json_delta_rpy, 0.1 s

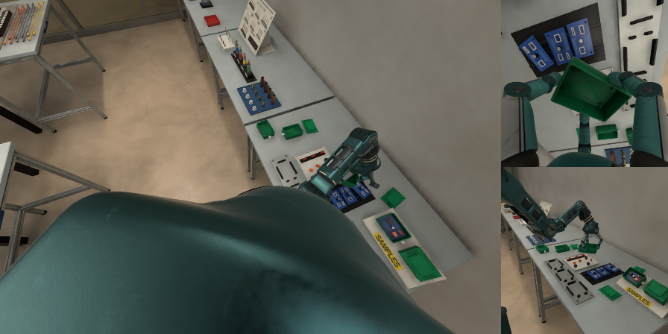R 526 -235 181, 0 0 -100, -4 100 0, 82, tips 0 -49 152, 43 25 152, -43 25 152. Base. Camera 85 26 859, 39 19 -90, 43 -90 0

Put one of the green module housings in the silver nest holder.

{"arm": {"position": {"x": 1.7, "y": 0.4, "z": -1.3}, "rotation": {"roll": 0.0, "pitch": 0.0, "yaw": -4.9}, "grip": 0.46}}
